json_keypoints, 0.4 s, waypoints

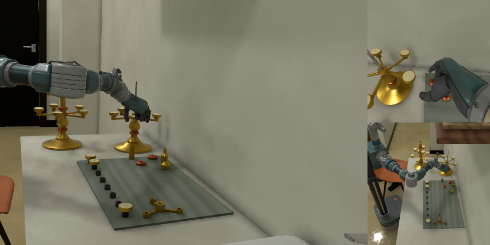R 587 -378 168, 38 34 -86, 67 -75 0, 43, tips 15 7 124, 15 87 126, 6 44 74, -10 41 65, -22 40 58. Base. Camera -601 -1403 495, 81 55 -20, 57 -82 7
{"arm": {"points": [541.2, -418.9, 270.9, 566.2, -354.6, 167.7, 608.4, -401.8, 167.9], "thumb": [14.8, 7.0, 124.4], "index": [14.9, 86.6, 125.7], "middle": [5.7, 43.9, 73.8], "ring": [-9.7, 40.6, 64.8], "little": [-21.6, 39.8, 58.2]}, "base": [0.0, 0.0, 0.000]}

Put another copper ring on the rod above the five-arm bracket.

{"arm": {"points": [466.9, -515.7, 162.5, 490.5, -451.7, 58.8, 533.2, -498.5, 59.0], "thumb": [14.8, 7.1, 124.4], "index": [14.9, 87.4, 125.6], "middle": [5.7, 43.9, 73.9], "ring": [-9.8, 40.6, 64.9], "little": [-21.2, 38.8, 59.6]}, "base": [0.0, 0.1, 0.000]}
